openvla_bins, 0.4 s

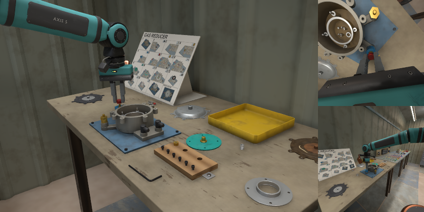R -144 -25 988, 5 94 34, -100 1 10, 17. Base. Camera 383, -5 -94 -34

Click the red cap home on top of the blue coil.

129 131 130 132 128 127 0 128 128 128
